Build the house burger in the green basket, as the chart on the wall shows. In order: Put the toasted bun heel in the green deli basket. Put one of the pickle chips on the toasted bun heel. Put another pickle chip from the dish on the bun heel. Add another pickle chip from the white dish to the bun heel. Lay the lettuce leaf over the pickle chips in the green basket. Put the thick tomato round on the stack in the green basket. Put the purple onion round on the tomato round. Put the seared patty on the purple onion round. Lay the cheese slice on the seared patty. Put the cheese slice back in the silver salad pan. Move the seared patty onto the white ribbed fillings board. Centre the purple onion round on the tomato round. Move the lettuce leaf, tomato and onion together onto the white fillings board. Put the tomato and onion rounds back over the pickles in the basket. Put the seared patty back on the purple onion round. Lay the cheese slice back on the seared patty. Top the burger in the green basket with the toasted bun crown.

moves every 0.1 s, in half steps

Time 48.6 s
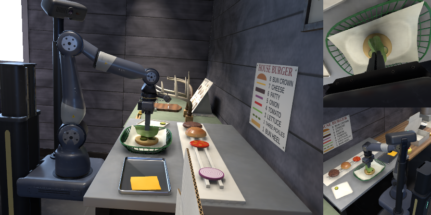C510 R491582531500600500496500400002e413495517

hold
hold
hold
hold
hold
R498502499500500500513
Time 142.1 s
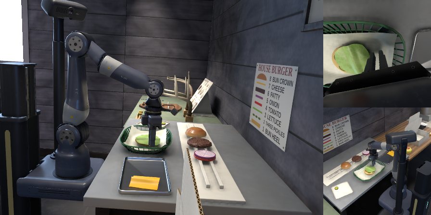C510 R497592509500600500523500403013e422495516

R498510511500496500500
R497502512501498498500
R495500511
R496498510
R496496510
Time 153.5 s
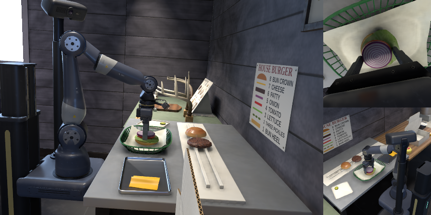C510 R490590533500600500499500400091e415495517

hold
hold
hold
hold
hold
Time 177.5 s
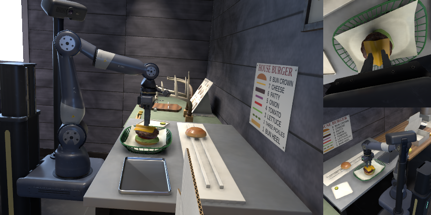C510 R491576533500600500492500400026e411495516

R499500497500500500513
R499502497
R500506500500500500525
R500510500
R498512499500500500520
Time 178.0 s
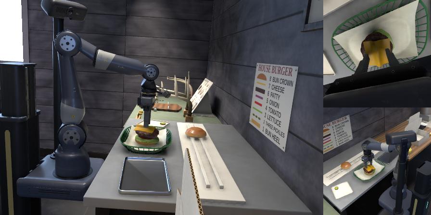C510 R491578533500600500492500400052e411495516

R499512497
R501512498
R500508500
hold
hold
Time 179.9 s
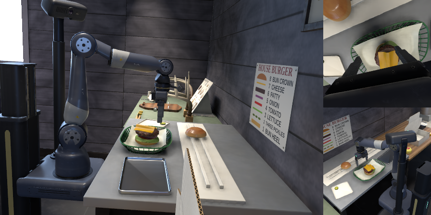C510 R508571540499600499494499400105e427496520

R593500537
R591500535501498498500
R594500538501496498500
R593502537
R589504534500498500500
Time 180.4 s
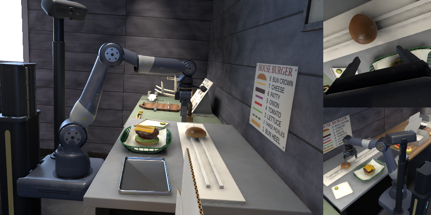C510 R534572551500600500497500400109e452504528

R575508530500498500500
R560514525501498498500
R538514514501498498500
R517514506
R504510500
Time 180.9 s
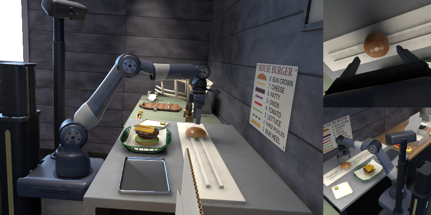C510 R548576557499600500499500400109e467513533

R499506497
R498502496
R498500499
hold
R498498499
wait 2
R497498498
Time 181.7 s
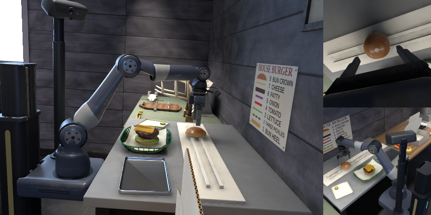C510 R548577557500600500499500400109e467513532

hold
hold
hold
R498520499
R500544500
R500554500
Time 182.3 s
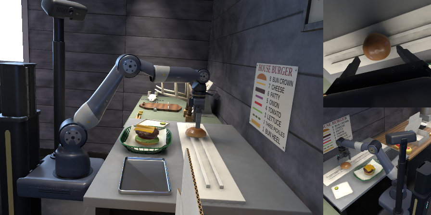C510 R548582557500600500499500400109e467513533

R500550500
R498536499
R498524499
R498514499
R498508499
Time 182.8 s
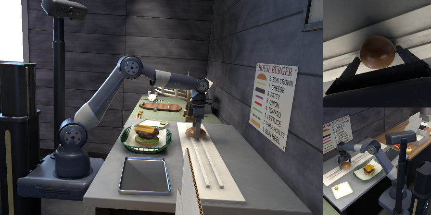C510 R548591557499600500499500400109e469515533

R498502499
hold
hold
R498498499500500500482
hold
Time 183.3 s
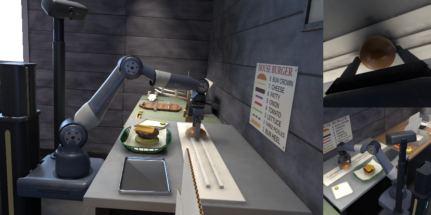C510 R548592557500600500499500400103e469515533

hold
hold
hold
hold
R497490498
R497478498
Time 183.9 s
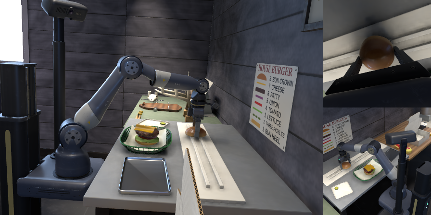C510 R548591557499600500499500400092e469515533

R499460497
R499444497
R493430496
R485420493
R474434489
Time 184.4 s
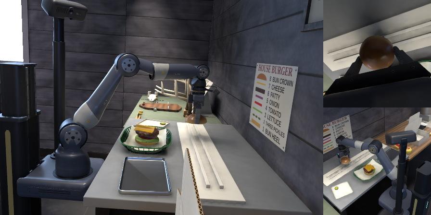C510 R547573556500600500499500400092e466512532

R463462484
R466488486
R483496494
hold
hold
hold
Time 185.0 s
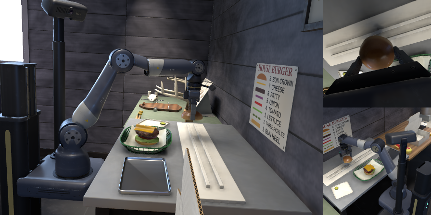C510 R541571554500600500499500400092e460508530

R478500491
R455500481
R434496470
R422498466
R413498465
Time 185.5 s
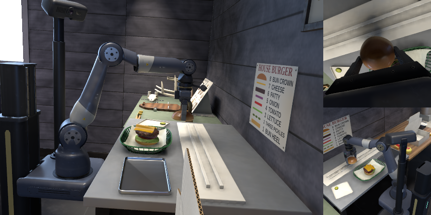C510 R528571549500600500499500400092e447501526

R410498463
R410498463
R408500462500500500500
R410502463
R413502465
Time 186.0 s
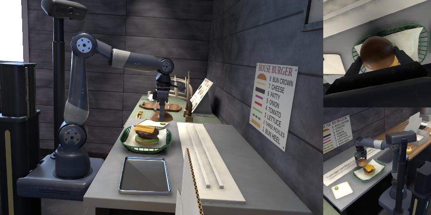C510 R504571539500600500499500400092e423495519

R425506470
R440510475
R463512484
R484512492
R495508497
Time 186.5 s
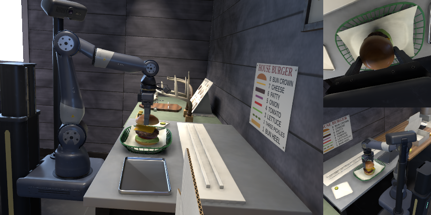C510 R491573533500600500499500400092e409495516

hold
hold
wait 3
R503500499
hold
hold
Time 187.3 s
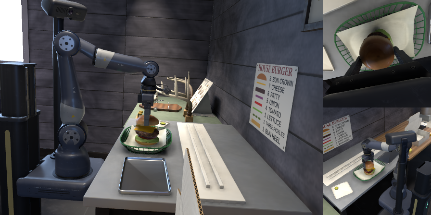C510 R491574533500600500499500400092e410495516

hold
R498514499
R498526499
R500526500
R500520500
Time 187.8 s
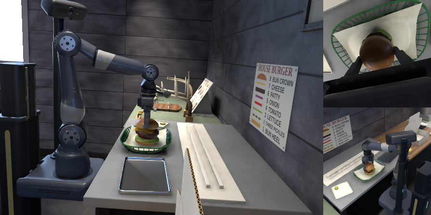C510 R491578533500600500499500400091e411495516

R498514499
R498508499500500500518
R501504498
hold
hold
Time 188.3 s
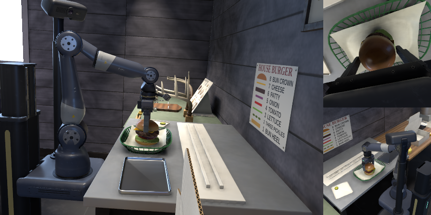C510 R491581533500600500499500400110e412495517

hold
hold
R500492500
R498482499
R498472499
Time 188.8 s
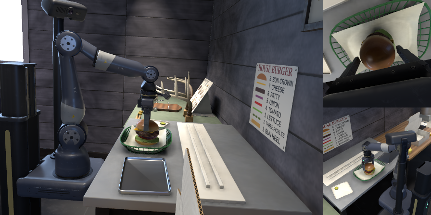C510 R491579533500600500499500400109e411495516

R500466500
R500452500
R499436497
R501418498
R508408498
